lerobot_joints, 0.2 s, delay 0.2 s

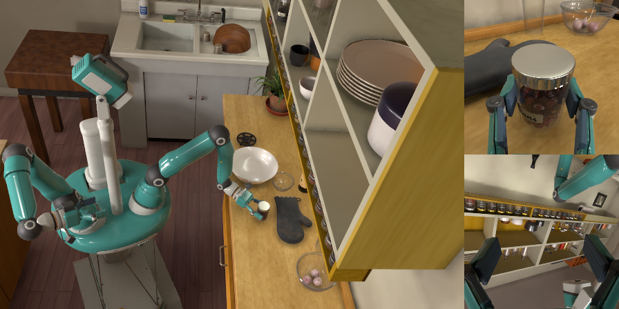R joints 6 -2 110 60 96 52, 329 -98 408, -15 98 -12, -93 -18 -32, 96. L joints 73 27 132 137 74 -4, 349 607 54, 85 49 -20, 50 -87 0, 54. Torso joints 532. Camera 1314 -214 1585, -61 39 -69, 45 89 10
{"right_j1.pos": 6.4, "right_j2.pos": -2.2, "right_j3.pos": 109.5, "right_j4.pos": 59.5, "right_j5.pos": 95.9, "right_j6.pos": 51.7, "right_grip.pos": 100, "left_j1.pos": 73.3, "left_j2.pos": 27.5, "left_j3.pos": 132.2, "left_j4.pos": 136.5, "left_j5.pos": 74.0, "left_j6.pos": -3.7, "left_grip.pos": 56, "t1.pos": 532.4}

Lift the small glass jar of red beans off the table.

{"right_j1.pos": -6.6, "right_j2.pos": 3.6, "right_j3.pos": 108.4, "right_j4.pos": 50.2, "right_j5.pos": 78.9, "right_j6.pos": 70.8, "right_grip.pos": 81, "left_j1.pos": 72.4, "left_j2.pos": 20.0, "left_j3.pos": 134.8, "left_j4.pos": 119.5, "left_j5.pos": 68.6, "left_j6.pos": 0.7, "left_grip.pos": 46, "t1.pos": 532.6}
